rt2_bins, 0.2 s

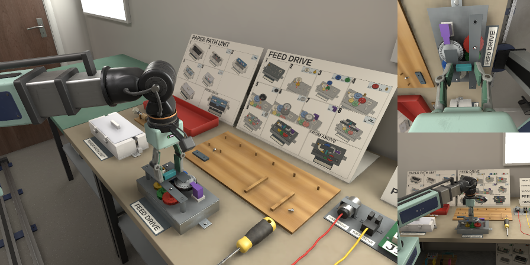R 481 -367 94, 0 0 -100, -100 1 0, 46. Base. Camera 203 -847 512, 54 68 -50, 77 -63 -4

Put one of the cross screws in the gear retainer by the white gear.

0 140 112 139 128 128 137 148 128 128 128
